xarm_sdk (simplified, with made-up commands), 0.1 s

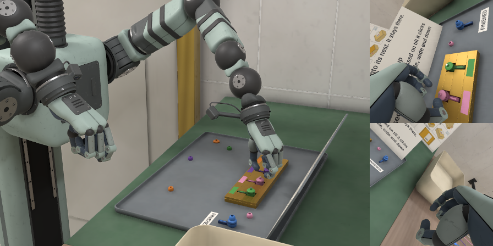R 455 -308 175, 1 1 -100, 100 0 1, 10, tips 14 23 90, 14 56 92, 6 36 62, -8 34 55. L 601 44 36, 0 0 -100, -86 51 0, 14, tips 14 -21 90, 14 -58 91, 6 -36 63, -8 -34 55. Base. Camera 1019 -879 549, -52 78 -36, 84 55 -1
right.set_servo_cartesian([455.0, -307.7, 175.1, 179.5, -0.5, 90.0])
right.set_gripper_position(108)
right.move_thumb(14.4, 23.1, 90.4)
right.move_index(14.4, 55.6, 91.5)
right.move_middle(5.7, 36.3, 62.0)
right.move_ring(-8.4, 33.8, 55.5)
left.set_servo_cartesian([601.3, 43.7, 36.4, 179.9, 0.0, -120.4])
left.set_gripper_position(149)
left.move_thumb(13.9, -20.6, 90.4)
left.move_index(14.2, -58.4, 91.4)
left.move_middle(5.6, -36.2, 62.6)
left.move_ring(-8.3, -33.9, 55.2)
base.move(0.0, 0.0, 0.0)

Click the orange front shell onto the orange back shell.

right.set_servo_cartesian([454.9, -307.7, 174.8, 179.5, -0.5, 90.0])
right.set_gripper_position(111)
right.move_thumb(14.5, 23.1, 90.4)
right.move_index(14.3, 55.6, 91.5)
right.move_middle(5.7, 36.4, 61.4)
right.move_ring(-8.4, 33.8, 55.1)
left.set_servo_cartesian([596.8, 47.6, 36.7, 179.8, 0.0, -118.4])
left.set_gripper_position(152)
left.move_thumb(13.9, -20.3, 90.5)
left.move_index(13.7, -57.6, 91.1)
left.move_middle(5.6, -36.2, 62.7)
left.move_ring(-8.3, -33.9, 54.7)
base.move(-0.1, -0.1, 0.0)
